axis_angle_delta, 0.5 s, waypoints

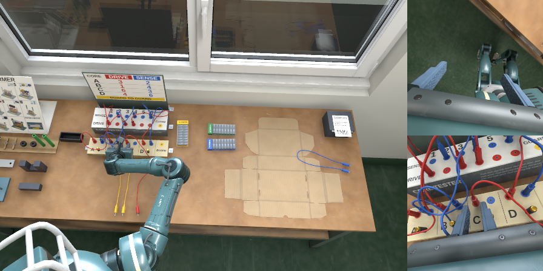R 597 -245 822, 69 -27 -67, -36 -93 0, 23. L 226 271 1116, 0 0 -100, 0 -100 0, 110. Base. Camera -117 -360 2196, 42 -16 -89, -34 -94 1

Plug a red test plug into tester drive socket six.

right position: -8.7 1.7 3.4; rotation: 0.26 0.96 0.11 28.2
left position: 0.0 0.0 0.0
base: 0.0 0.0 0.0
